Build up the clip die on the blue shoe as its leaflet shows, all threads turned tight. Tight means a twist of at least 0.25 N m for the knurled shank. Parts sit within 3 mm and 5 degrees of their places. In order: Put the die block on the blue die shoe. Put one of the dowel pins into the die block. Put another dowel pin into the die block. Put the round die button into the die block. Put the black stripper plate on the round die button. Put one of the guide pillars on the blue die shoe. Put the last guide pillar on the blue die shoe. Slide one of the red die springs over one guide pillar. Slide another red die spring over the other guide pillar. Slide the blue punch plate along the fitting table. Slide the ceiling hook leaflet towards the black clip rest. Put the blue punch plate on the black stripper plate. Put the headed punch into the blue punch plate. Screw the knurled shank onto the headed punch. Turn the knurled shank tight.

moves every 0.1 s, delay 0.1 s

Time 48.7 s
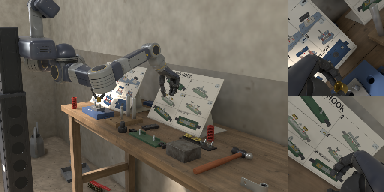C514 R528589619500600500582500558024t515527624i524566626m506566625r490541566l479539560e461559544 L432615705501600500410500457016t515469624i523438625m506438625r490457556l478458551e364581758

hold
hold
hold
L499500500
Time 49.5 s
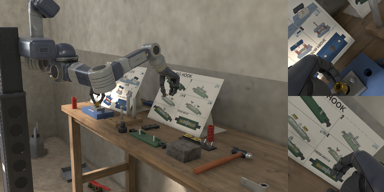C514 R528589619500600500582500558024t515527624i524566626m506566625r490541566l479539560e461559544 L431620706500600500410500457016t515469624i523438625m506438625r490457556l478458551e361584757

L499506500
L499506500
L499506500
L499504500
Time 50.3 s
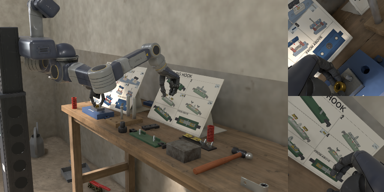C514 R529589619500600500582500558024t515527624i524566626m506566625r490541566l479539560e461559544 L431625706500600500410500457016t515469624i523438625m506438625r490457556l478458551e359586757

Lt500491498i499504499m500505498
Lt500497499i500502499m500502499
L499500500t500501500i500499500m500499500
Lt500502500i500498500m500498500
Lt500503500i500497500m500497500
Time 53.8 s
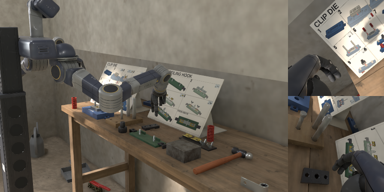C514 R514617634500600500488500599054t515512625i524581626m506582625r490541566l479539560e467580554 L388589774500600499418500443036t515479624i524428625m507428625r490459566l479461560e303579741

R492514507500483500500 L497500504500499500500
R492516507500483500500e508503512
R492517507500484500500
R492516507500486500500
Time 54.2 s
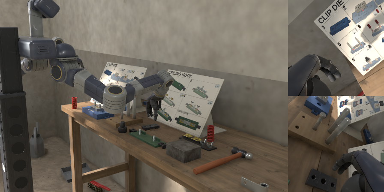C514 R510624638500600500463500593054t515512625i524581626m506582625r490541566l479539560e471582559 L387589776500600499418500442036t515479624i524428625m507428625r490459566l479461560e303579741

R493516506500489500500 L499499499
R496510503500494500500
R498503500
hold
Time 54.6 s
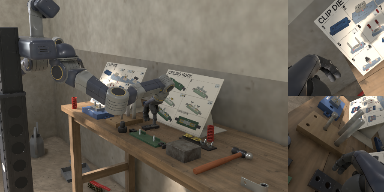C514 R508629640500600500451500587054t515512625i524581626m506582625r490541566l479539560e472585564 L387589776500600500418500442036t515479624i524428625m507428625r490459566l479461560e303579741

hold
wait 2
R500500499 L500500499
R501500498
hold
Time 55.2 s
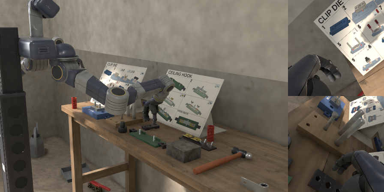C514 R508629640500600500451500587054t515512625i524581626m506582625r490541566l479539560e472585564 L387589776500600500418500442036t515479624i524428625m507428625r490459566l479461560e303579741

hold
hold
R499508500
R498516500
R498515500
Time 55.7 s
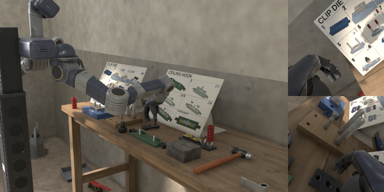C514 R508631640500600500451500587054t515512625i524581626m506582625r490541566l479539560e472586564 L387589776500600500418500442036t515479624i524428625m507428625r490459566l479461560e303579741

R499510499
R500505499
Re501497500
hold
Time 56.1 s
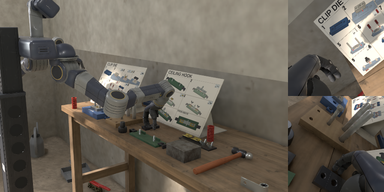C514 R508636640500600500451500587054t515512625i524581626m506582625r490541566l479539560e471588564 L387589776500600500418500442036t515479624i524428625m507428625r490459566l479461560e303579741

hold
Rt500506500i500496500m500496500
Ri500495500m500495500
Rt500506500i500495500m500495500
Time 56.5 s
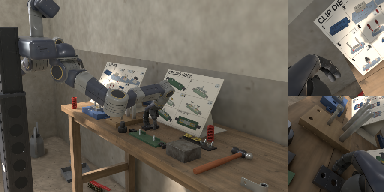C514 R508636640500600500451500587052t515513625i524580626m506581625r490541566l479539560e471587564 L387589776500600500418500442036t515479624i524428625m507428625r490459566l479461560e303579741

Rt500505500i500494500m500495500
Rt500504500i500494500m500495500
Rt500504500i500494500m500495500
Rt500501500i500500499m500498500
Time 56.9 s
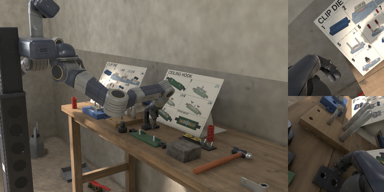C514 R508636640500600500451500587038t515520625i524574626m506574625r490541566l479539560e471587564 L387589776500600500418500442036t515479624i524428625m507428625r490459566l479461560e303579741

Rt501512498i499494499m500496499r500500499l500500499
Rt502523494i498488497m499491497r500500497l500500497
Rt503532490i498483496m499486495l501500497
R499498500t503530490r500500497
R499493500t503531490i498482496m500485495r500500497l501501498
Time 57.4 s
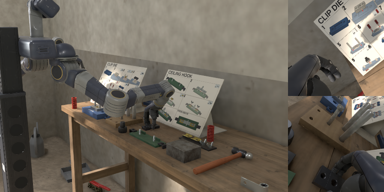C514 R508636640500600500451500587034t515523624i523572625m506572625r490540563l479539557e471587564 L387589776500600500418500442036t515479624i524428625m507428625r490459566l479461560e303579741

R498486500500501500500l501501498
R496476500500505500500r500500497l500500498
R492466500500509499500t503531489l500500498
R480462502500512500500r500501497l500500498e493488483
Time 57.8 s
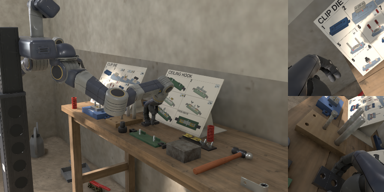C514 R507628640500600500455500589034t515523625i523571626m506572625r490540560l479540554e471586563 L387589776500600500418500442036t515479624i524428625m507428625r490459566l479461560e303579741

R468464505500515500500e489489479
R458475507500516500500r500501498l500501498e484496478 L499500499
R452487508501517500500e481501479
R450495509501518501500e481503481
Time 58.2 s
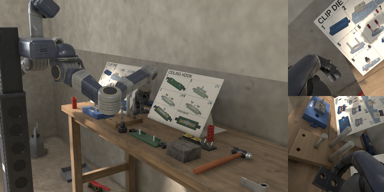C514 R492616642501600499477501597034t515523624i523572626m507572625r490541557l478541552e466582554 L387589776500600500418500442036t515479624i524428625m507428625r490459566l479461560e303579741

R450497509500518501500r499501499l500501499e484502485
R451498508500517500500e488500489
R452498508500517500500e493500492
R454498511500518501500e504498502
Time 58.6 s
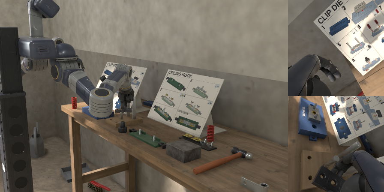C514 R468615647501600499507501600034t515523624i523572626m507572625r490542556l478542551e458582546 L387590776500600500418500442036t515479624i524428625m507428625r490459566l479461560e303579741

R456498515500518501500
R460498522500517501500
R465498528500517501500
R472498534500518500500
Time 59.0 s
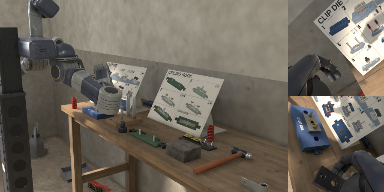C514 R452615654500600499530501595034t515523624i523572626m507572625r490542556l478542551e466582554 L387589776500600500418500442036t515479624i524428625m507428625r490459566l479461560e303579741

R477498538501518500500
R480497543501518500500
R482497545500518500500
R482498547500517500500e499494591
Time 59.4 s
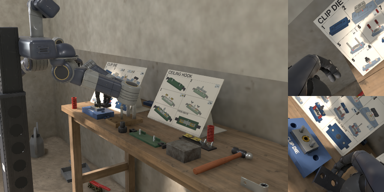C514 R443614672500600499555501584034t515523624i523572626m507572625r490542556l478542551e483583592 L387590776500600500418500442036t515479624i524428625m507428625r490459566l479461560e303579741

R481498548500517500500e493479582
R481498548500517500500e487465574
R482499547501516500500e482462563
R485502541501512500500e478476549
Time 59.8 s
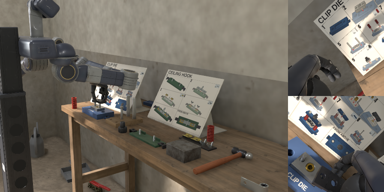C514 R435614694499600499575501567034t515523624i523572626m507572625r490542556l478542551e480575629 L387590776500600500418500442036t515479624i524428625m507428625r490459566l479461560e303579741

R488505531501508500500e481493533
R493504516501505500500
R498500504
hold
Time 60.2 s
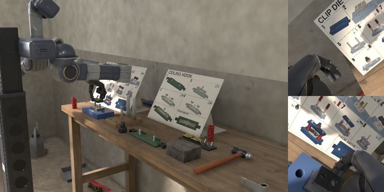C514 R430616706500600499582501557034t515523624i523572626m507572625r490542556l478542551e472569645 L387590776500600500418500442036t515479624i524428625m507428625r490459566l479461560e303579741

R500499498
hold
hold
R500500499
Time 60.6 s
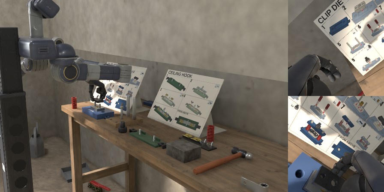C514 R430616706500600500582501558034t515523624i523572626m507572625r490542556l478542551e472569645 L387590776500600500418500442036t515479624i524428625m507428625r490459566l479461560e303579741

R500501499500501500500
R500502499
R500503499
R500505498
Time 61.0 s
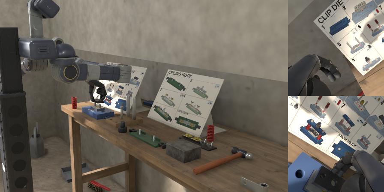C514 R431617706499600499582501557034t515523624i523572626m507572625r490542556l478542551e472570645 L387590776500600500418500442036t515479624i524428625m507428625r490459566l479461560e303579741

R499506498
R499506499
R500507499
R500508498
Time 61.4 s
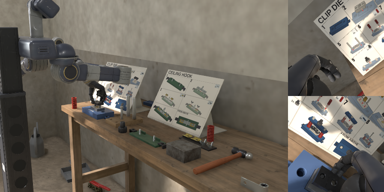C514 R430621706499600499582501557034t515523624i523572626m507572625r490542556l478542551e472571645 L387590776500600500418500442036t515479624i524428625m507428625r490459566l479461560e303579741

R500508498
R500506499
R500503499
R499501499
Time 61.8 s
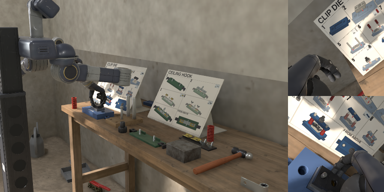C514 R431624706500600500582501557034t515523624i523572626m507572625r490542556l478542551e472574645 L387590776500600500418500442036t515479624i524428625m507428625r490459566l479461560e303579741

hold
hold
Rt502523493i499487496m499488496r500501500
Rt501508498i500495499m500496499r500501500
R500499498t500499500i500501500m500501500r500499500
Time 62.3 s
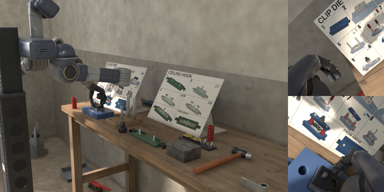C514 R431624706500600500582500557034t515523624i523572626m506572625r490542556l478542551e472574645 L387590776500600500418500442036t515479624i524428625m507428625r490459566l479461560e303579741

R500498498t500499500i500502500m500502500r500499500
Rt500498500i500503500m500503500
R500498499t500497500i500504500m500504500
R500498499t500490500i500508500m500509500r500500503l500498504
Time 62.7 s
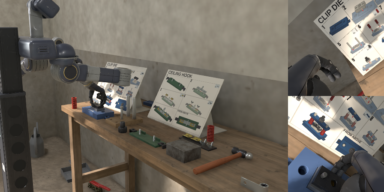C514 R431624706500600499582501557039t515520624i524574626m506575625r490542556l478542551e472574645 L387590776500600500418500442036t515479624i524428625m507428625r490459566l479461560e303579741

R500496499t500492500m500505500r500499504l500499503
R501485498t500496500i500504500r500499507l501498506e501490501
R504473496l501500503e503484499
R516472488500498500500r500499504l500500503e513484484
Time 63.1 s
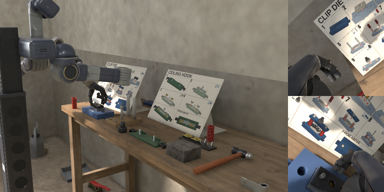C514 R431619706500600500582501557054t515512624i524582626m506581625r490541562l478540556e473570644 L387590776500600500418500442036t515479624i524428625m507428625r490459566l479461560e303579741

R529476480500496500500r500500502l500500502
R536480476500496500500i500499500r500500502
R537482475500496500500
R537484475500495500500l501500501e517492451
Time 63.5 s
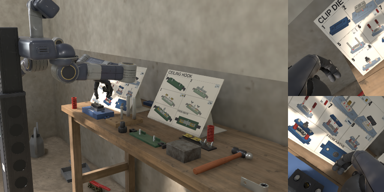C514 R442610699500600500580501560054t515512624i524582626m506581625r490540565l478540558e480566632 L387590776500600500418500442036t515479624i524428625m507428625r490459566l479461560e303579741

R537484475500495500500e513492449
R537485475500495500500l500499501e510496446
R537485475500496500500e505497449
R537485474500496500500
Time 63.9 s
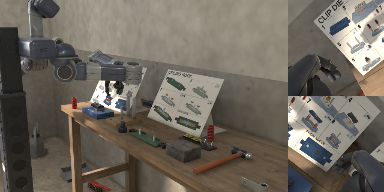C514 R459603688500600500575501566054t515512624i524581626m506581625r490540566l479539559e487564609 L387590776500600499418500442036t515479624i524428625m507428625r490459566l479461560e303579741

R537487475500496500500
R531492479500497500500
R524497483500498499500
R513500491e497500485
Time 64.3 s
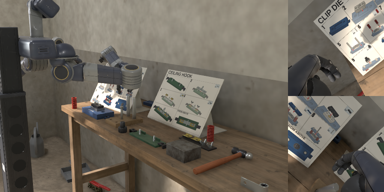C514 R474598678499600499571501570054t515512624i524581626m506581625r490540566l478539560e486565589 L387590776500600500418500442036t515479624i524428625m507428625r490459566l479461560e303579741

R503500497
hold
hold
hold
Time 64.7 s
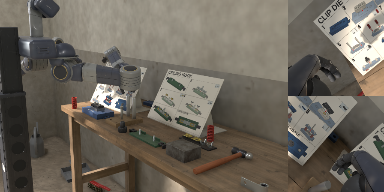C514 R478598676500600499570500571054t515512624i524581626m506581625r490540566l478539560e485565585 L387590776500600500418500442036t515479624i524428625m507428625r490459566l479461560e303579740

hold
hold
R500500498
hold
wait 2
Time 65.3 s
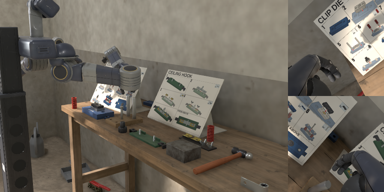C514 R478598676500600499570500571054t515512624i524581626m506581625r490540566l478539560e485565585 L387590776500600500418500442036t515479624i524428625m507428625r490459566l479461560e303579740

R499510499t500505500i500495500m500495500
R498520500
R499519500t500505500i500495500m500495500
R500512499t500504500i500495500m500495500
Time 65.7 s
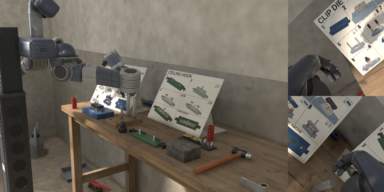C514 R477604676500600499570500571045t515516624i524577626m506577625r490540566l478539560e485568585 L387590776500600500418500442036t515479624i524428625m507428625r490459566l479461560e303579740

R500505498t500504500
R499501499t500504500
Rt501506499i500495499m500497499r500500499l501500499
Rt500502500i500499500m500499500r500499500l501500500
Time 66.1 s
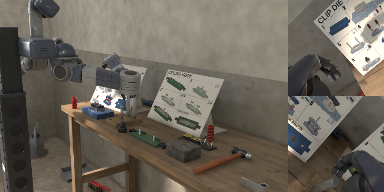C514 R477606676500600499570500571036t515521624i524572626m506572625r490540566l478539560e485570584 L387590776500600500418500442036t515479624i524428625m507428625r490459566l479461560e303579740

Rt500503500i500496500m500496500r500500501
Rt500503500i500495500m500496500r500500501
Rt500504500i500494500m500495500
Rt500504500i500495500m500496500
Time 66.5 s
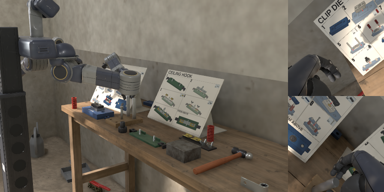C514 R478606676500600499570500571027t515525624i524566625m506568625r490540566l479539560e485570584 L387590776500600500418500442036t515479624i524428625m507428625r490459566l479461560e303579740

Rt500504500i500495500m500496500
Rt500504500i500494500m500496500
Rt500504500i500494500m500496500
Rt500504500i500494500m500496500
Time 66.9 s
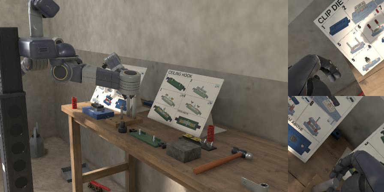C514 R478606676500600499570500571016t515530624i524560626m506562625r490540566l479539560e485570584 L387590776500600500418500442036t515479624i524428625m507428625r490459566l479461560e303579740

Rt500499500i500499499m500495500
Rt500505498i499496498m500498499r500500499
Rt501517495i498492497m500495497r500500497l500501498
Rt502522493i498490497m499493496l501500497
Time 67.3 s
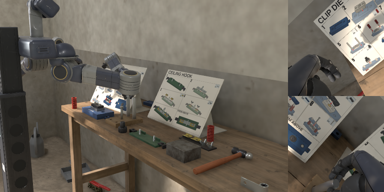C514 R478606676500600499570500571013t515530624i524557625m506560625r490540566l479539559e485570584 L387590776500600500418500442036t515479624i524428625m507428625r490459566l479461560e303579740

Rr500500497l501500497
R499494499i498489496m499491496r500500497l501500497
R499487499m500491496r500500497
R495478503t503520493m500490496r500500497l500500498e504486508
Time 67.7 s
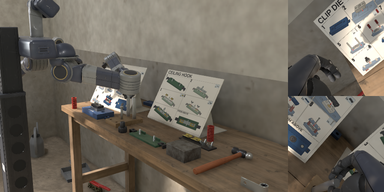C514 R477605676500600499570500571011t515533624i524557625m505560625r490540562l479539555e485570584 L387590776500600500418500442036t515479624i524428625m507428625r490459566l479461560e303579740

R487472508t503522492i497488496m500489495r500500497l500500498e506482518
R474474518t504525490i497487495m500488494l500500498e507479534
R464480527t504526489i497486494m500487493r500501498l500501498e506480548
R459484531m499487494r500501498e502483555
